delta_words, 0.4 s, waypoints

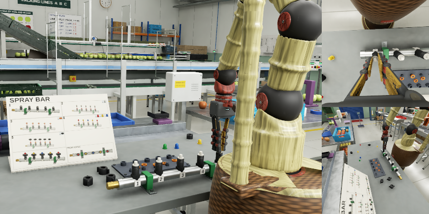R 245 370 1231, 0 100 0, -87 0 -49, 18. Base. Camera 1337, 1 18 98, 100 -4 0

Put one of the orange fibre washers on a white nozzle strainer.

R right 1 near 1 tipaway 0 open 1 B500500500
